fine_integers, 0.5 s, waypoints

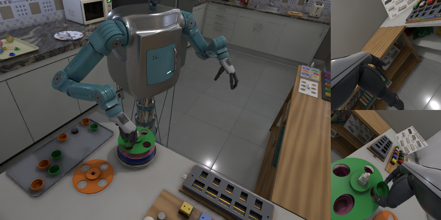R 324 -363 978, 0 0 -100, 99 16 0, 25, tips 15 19 124, 15 73 125, 6 45 63. L 360 283 1053, 0 0 -100, -100 0 0, 96, tips 15 12 123, 21 -106 124, 4 -106 125. Base. Camera 842 -706 1632, -54 58 -61, 69 72 8
32371,-36326,97820,-20330,-23912,34,2467,1515,1930,12425,1516,7312,12527,644,4483,6275,35994,28283,105306,-22214,22213,0,9600,1513,1198,12310,2122,-10566,12424,408,-10620,12530,0,0,0

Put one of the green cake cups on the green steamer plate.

32440,-36430,96074,-20331,-23917,16,2568,1500,1808,12423,1515,7416,12527,646,4490,6275,35995,28284,105302,-22222,22207,-2,9600,1512,1197,12310,2122,-10566,12424,408,-10620,12530,9,7,-2
